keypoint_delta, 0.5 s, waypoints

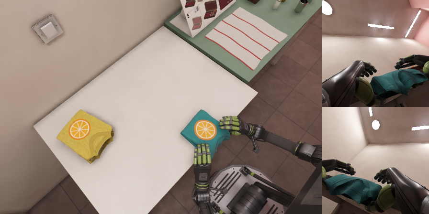R 251 937 305, -100 10 1, -10 -100 0, 72, tips 15 4 125, 21 90 125, 4 90 125, -12 91 122, -28 92 108. L 161 937 210, 1 10 99, 1 99 -10, 71, tips 15 -4 124, 21 -90 125, 4 -90 125, -13 -90 122, -28 -92 108. Base. Camera 942, -4 91 42, 100 4 0

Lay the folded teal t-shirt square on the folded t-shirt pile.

R510499480500495506499508506t500503500i500496500m500496500r500494500l501495501 L519498490494493500494513501t500494500i499504500m500504500r500505500l500504501 B500500500
